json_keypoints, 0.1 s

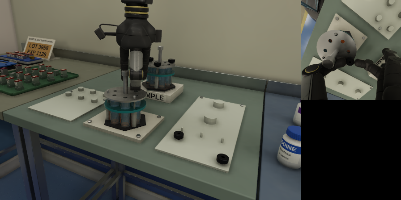R 461 -299 94, 0 1 -100, 95 30 0, 21, tips 0 -25 158, 30 98 175, 0 20 159, -30 106 171. Camera -119 -462 295, 91 18 -37, 21 -98 4
{"arm": {"points": [461.0, -300.1, 214.0, 441.1, -305.6, 94.0, 480.3, -293.3, 94.0], "thumb": [0.0, -24.5, 158.1], "index": [30.3, 98.2, 175.5], "middle": [0.0, 19.9, 159.0], "ring": [-30.3, 106.0, 171.3]}}

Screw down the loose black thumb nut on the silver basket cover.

{"arm": {"points": [462.4, -298.1, 213.9, 444.7, -309.9, 93.9, 479.0, -285.1, 93.8], "thumb": [0.0, -24.5, 157.1], "index": [30.3, 98.1, 175.5], "middle": [0.0, 21.9, 159.0], "ring": [-30.3, 104.0, 172.3]}}
